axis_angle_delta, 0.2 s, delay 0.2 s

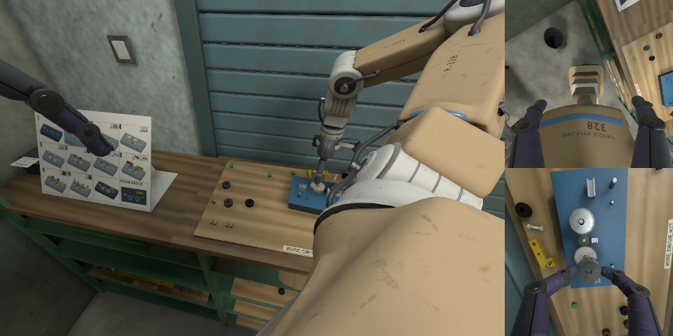R 177 -582 109, 0 1 -100, -21 98 1, 33, tips 0 -25 146, 0 25 146. L 280 -46 437, 0 0 -100, 0 -100 0, 126, tips 0 75 146, 0 -74 147. Base. Head -54 40. Camera 67 -73 544, 44 -62 -65, -81 -58 0

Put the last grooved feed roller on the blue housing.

right position: -0.4 -0.8 -0.7; rotation: -0.96 0.28 -0.04 0.4; gripper: 1.8; thumb: 0.0 1.1 -0.3; index: 0.0 -1.6 -0.5
left position: 0.0 0.0 0.0
base: 0.0 0.0 0.0
head: 0.1 0.0
